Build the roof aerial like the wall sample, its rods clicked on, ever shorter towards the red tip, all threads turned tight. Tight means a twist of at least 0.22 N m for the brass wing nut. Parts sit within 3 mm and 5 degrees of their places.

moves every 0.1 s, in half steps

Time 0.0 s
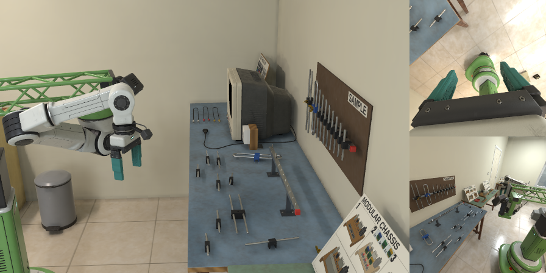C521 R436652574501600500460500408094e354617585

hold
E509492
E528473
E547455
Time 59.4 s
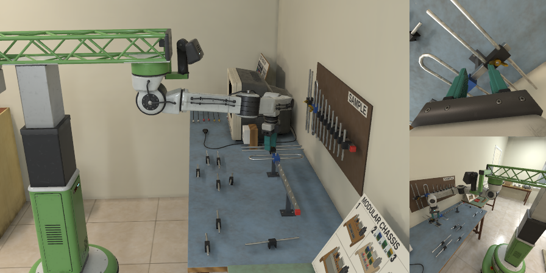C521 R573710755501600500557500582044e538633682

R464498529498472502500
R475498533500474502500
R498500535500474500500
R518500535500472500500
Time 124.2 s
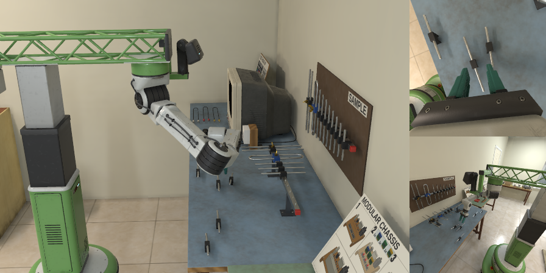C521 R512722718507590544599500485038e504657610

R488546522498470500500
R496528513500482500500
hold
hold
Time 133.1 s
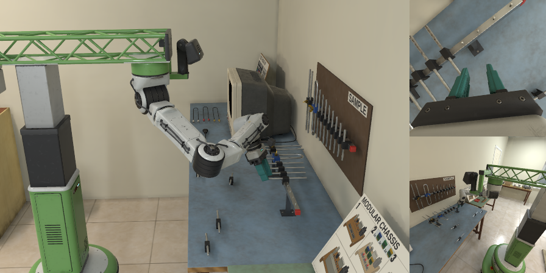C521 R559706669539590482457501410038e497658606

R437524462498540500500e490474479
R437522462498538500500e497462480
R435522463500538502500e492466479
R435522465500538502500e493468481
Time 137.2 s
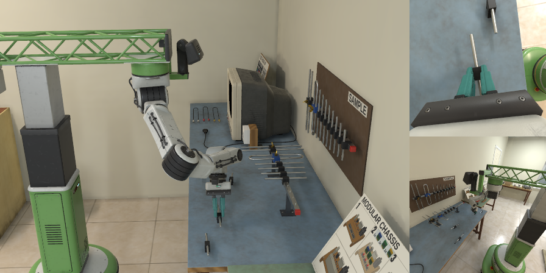C521 R509730638503591458400500494017e476651591

R544454517500466500500
R552462519500464500500
R559470522500464500500
R561474524500464500500
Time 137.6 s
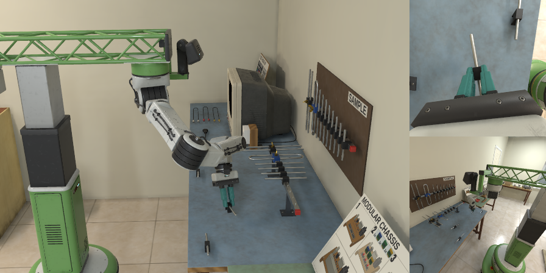C521 R520722642513590459405500468017e485642592

R561478526500464500500
R561480526500464500500
R562482528502464500500
R563484525502464500500
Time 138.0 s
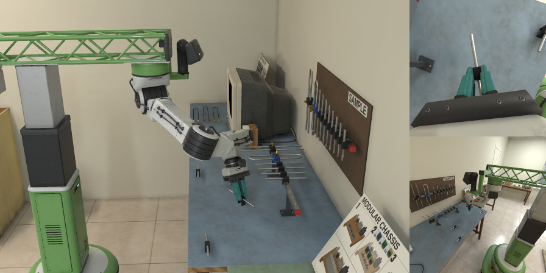C521 R533718647523591464417499445017e493636595

R563484525500464498500
R561482526500464498500
R560482528502464500500
R562482528502464500500
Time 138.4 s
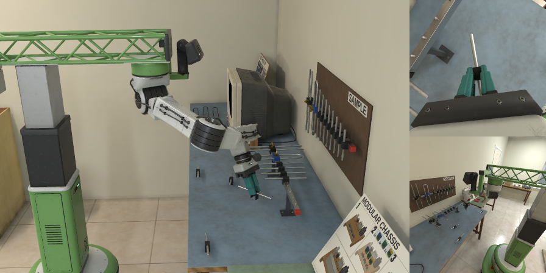C521 R546714653532591472434500425017e499631598

R562482528500462500500e522470512
R561482526500462500500e523466514
R561482526500464500500
R559482526502464500500
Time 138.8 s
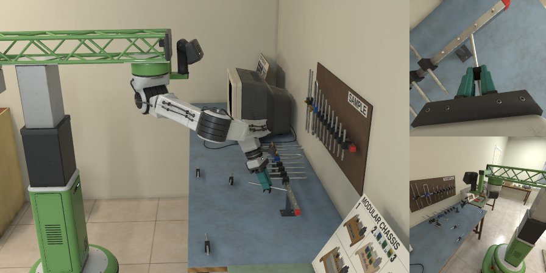C521 R559711658538591481457499410017e504624601

R560482528502464498500
R560482528502464498500
R560484528500464500500
R557486527500466500500
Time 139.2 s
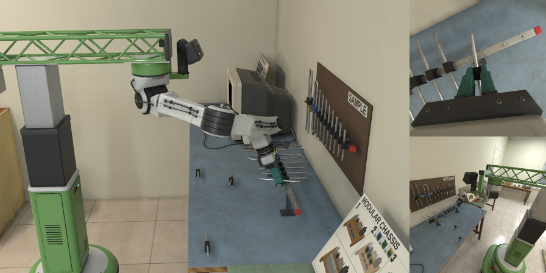C521 R572707664542591492482500402017e507621604

R551494524500468500500
R540500517500472498500
R522502510502484498500
R507500505502494500500
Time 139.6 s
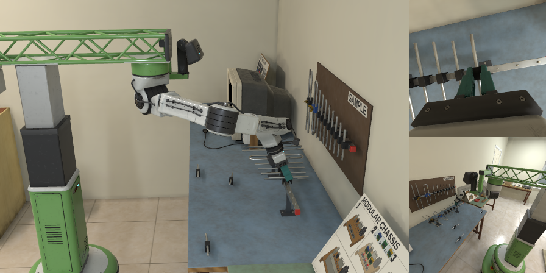C521 R581707668543590500501500400017e510622606

hold
hold
hold
R498510498500500486500
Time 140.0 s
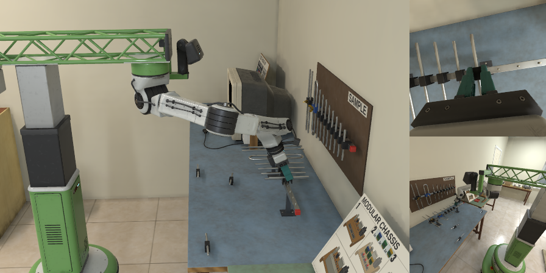C521 R581707668544590501502500400017e510622606

R498520498499500474500
R498522500501500480500
R500516502
R500514500
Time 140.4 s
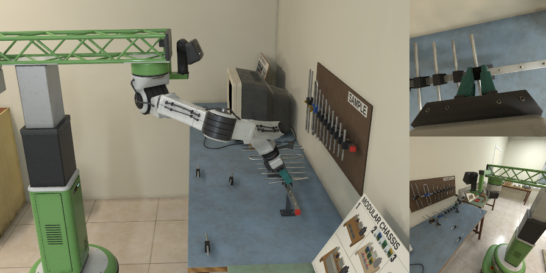C521 R581710668554584501502500400017e508626604

R500518500
R500524500
R500530500
R500530500e505514505
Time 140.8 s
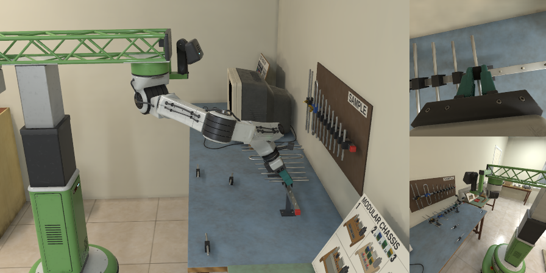C521 R581712668555584501502500400018e508627605

R498532500e508512509
R500522500
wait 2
R502512500
R504514499
hold
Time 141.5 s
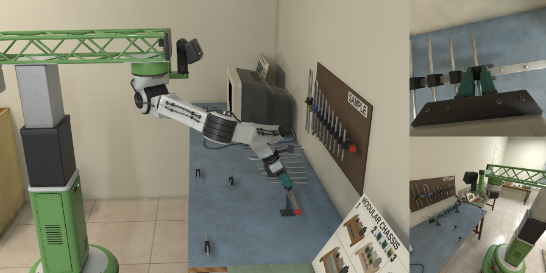C521 R581714668554584501502500400017e508628605

hold
R504518499
R504520499
hold
hold
R506524499
R506526501
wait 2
R504510499
R500498500
R500494500
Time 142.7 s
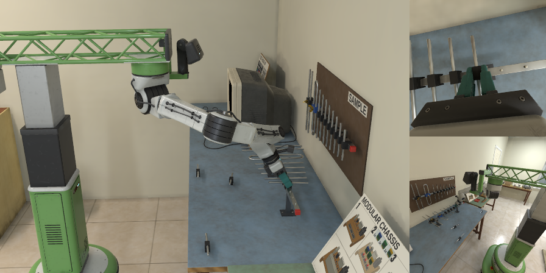C521 R581714668553585501502500400017e508628605

hold
hold
hold
R500478500
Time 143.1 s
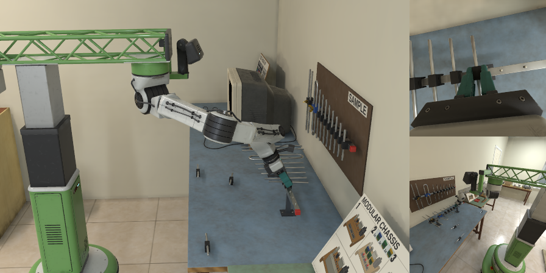C521 R581714668553585501502500400017e508628605

R498462500
R498470500
hold
hold
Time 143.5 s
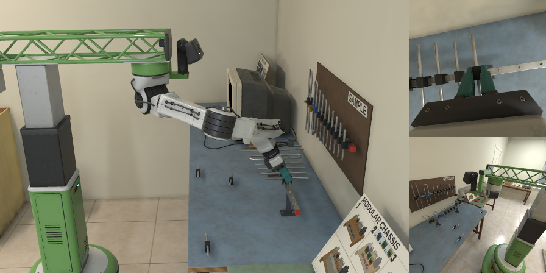C521 R581708668553585501502500400017e508624604

hold
R500500500499500508500
R500498500501502516500
R502498500499502520500
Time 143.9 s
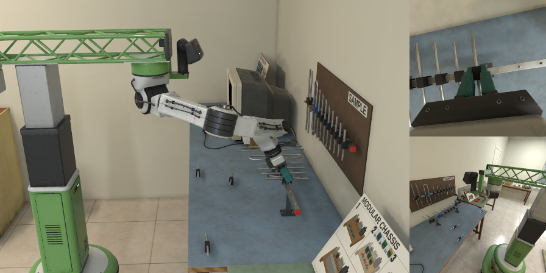C521 R581708668547588501501500400017e509623605

R500500500499500520500
R500506500
R500512500501500504500
R500516500
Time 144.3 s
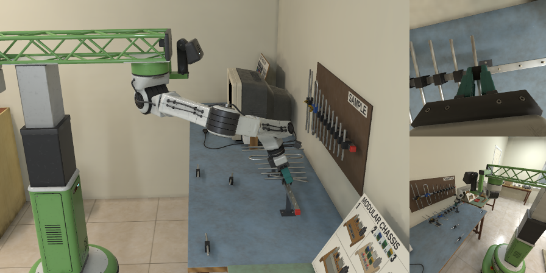C521 R581710668540592501501500400017e511623607

R500514500
R498514500
R500514500
R500514500
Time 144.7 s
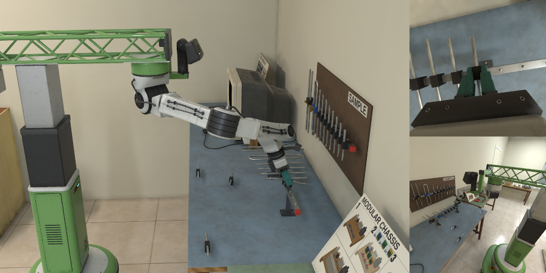C521 R581713668540591501501500400017e511625608

R500514500e505502505
R500508500
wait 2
R500504500
R500506500
hold
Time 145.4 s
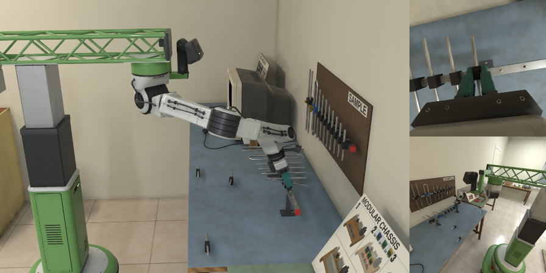C521 R581714668540592501501500400017e512625608

hold
R502510500
R502512500
hold
hold
R502516500
R502518500
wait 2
R502516500
hold
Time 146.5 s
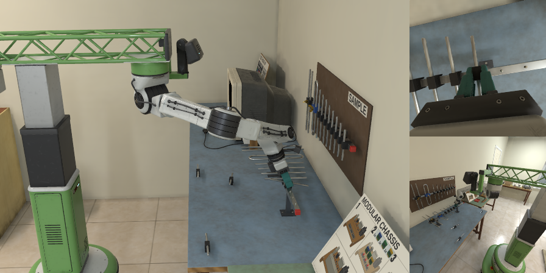C521 R581715668541591501501500400017e512626608

hold
R502518500
R504520499
hold
hold
R504524499
R504526499
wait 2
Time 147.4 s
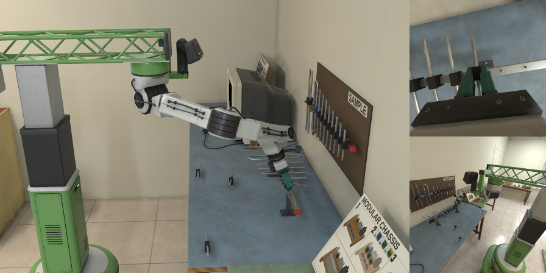C521 R581715668540592501501500400017e512626609

R502510500
R500498500
R500494500
R500494500
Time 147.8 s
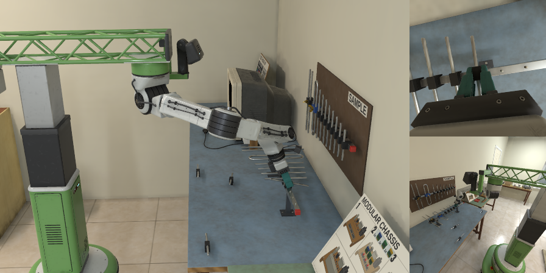C521 R581715668540592501501500400017e512626608

hold
hold
hold
R498486500
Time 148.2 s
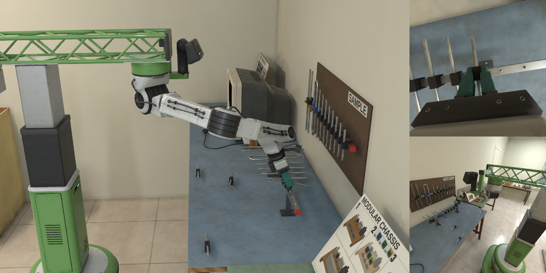C521 R581714668540592501501500400017e512625608

R498472500
R496466499
R496472499
R498482500
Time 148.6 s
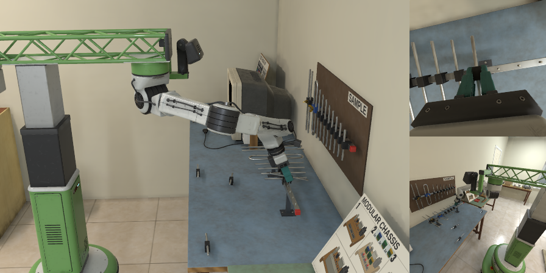C521 R581707668540592501501500400017e511621607

hold
hold
hold
R500504500
R502510500500500502500
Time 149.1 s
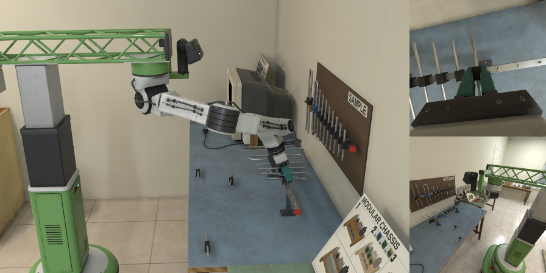C521 R581708668540592501501500400017e511621607

R500514502
R500514502
R500514500
R500514498
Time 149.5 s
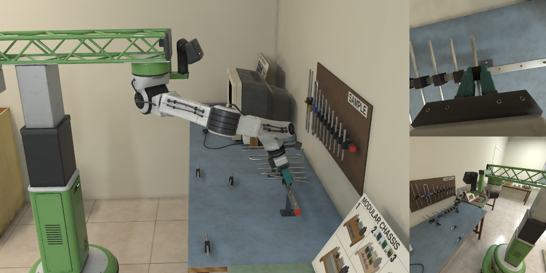C521 R581711668539592501501501400017e512623608

R500514498
R500516500
R500518500
R500518500
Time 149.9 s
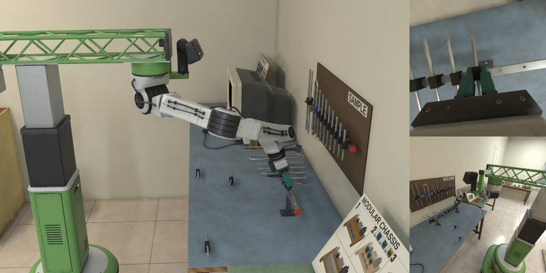C521 R581714668540592501501500400017e512625608

R500512500
hold
hold
R502508500
R502510500
hold
hold
R502514500
R502516500
hold
hold
R504520499
R504522499
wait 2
R504526499
R506528501
hold
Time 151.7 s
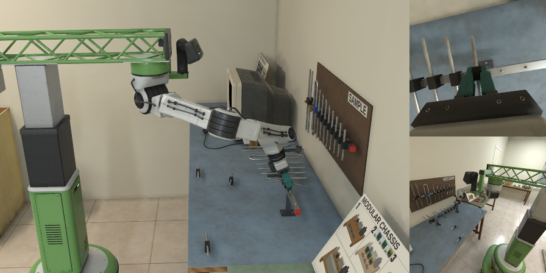C521 R581715668539592501501500400017e512626609

hold
R502512500
R500498500
R500494500
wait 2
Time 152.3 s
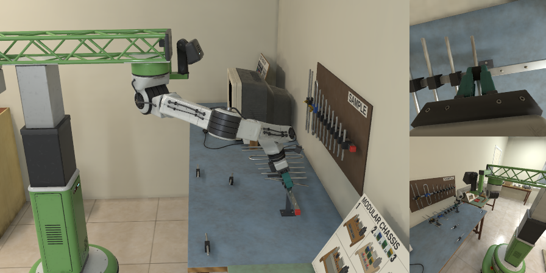C521 R581715668539592501501500400017e512626608

R500496500500500500515
R500498500
hold
hold
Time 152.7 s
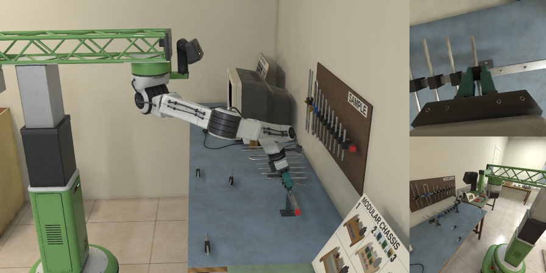C521 R581714668539592501501500400021e512626609

hold
hold
hold
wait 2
R494472501500496500500
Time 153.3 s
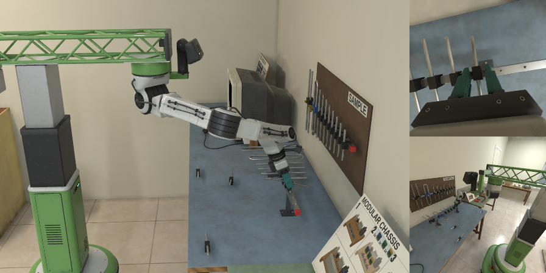C521 R581714668539592501501500400032e512626608

R483444505500492500506
R459440523500482498500
R439458545500470498500
R427482561500464500500
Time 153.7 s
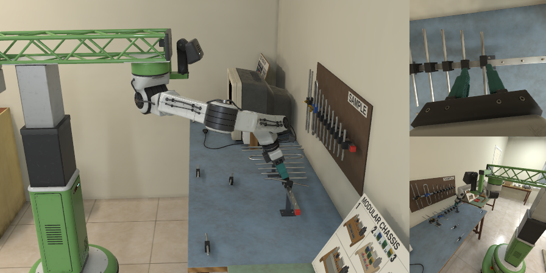C521 R574704673540592506514500401038e509618606

R423502568500464500500e505490505
R421514571500464500500
R421518571502464500500
R421520571502462500500
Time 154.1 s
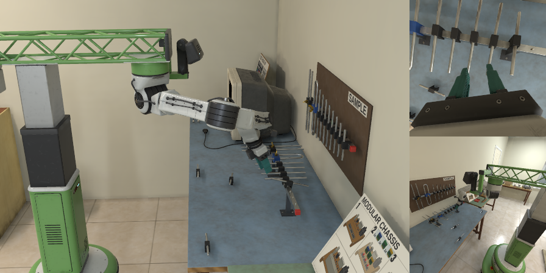C521 R558706688537591516540500408038e511618607

R421522571502462498500
R421522571502464498500
R421522569500464500500
R421522569500464500500e533522537
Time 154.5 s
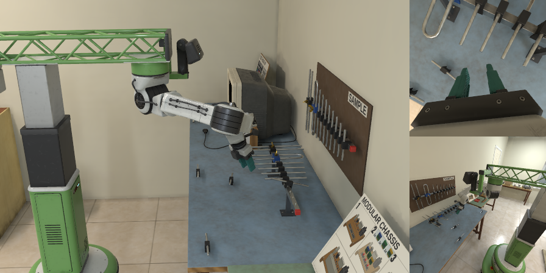C521 R541710703533591526563500423038e515624612

R421520569502464500500e532526545
R421520571502464500500e535528551
R421520569502464500500
R419520569502464500500
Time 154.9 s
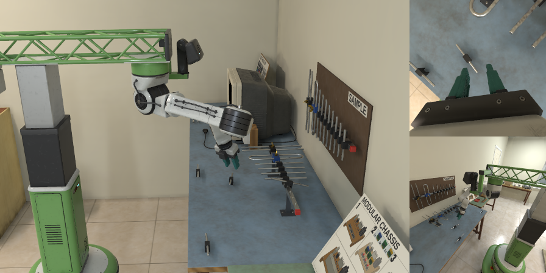C521 R524715718525590535581500442038e523630622

R419522569500464500500
R421522569500464500500
R421520569502464500500e532532580
R420520567502464500500
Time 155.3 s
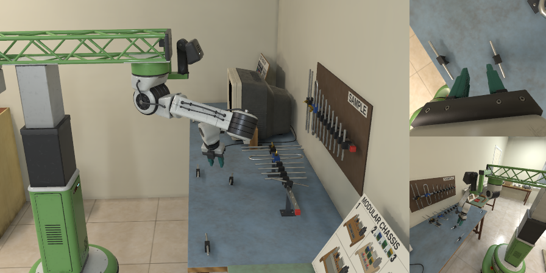C521 R508719733515590541594500465038e530638637

R418522567502464500500
R422524566502464500500
R430524563502466500500
R448528550500472500500e509520576
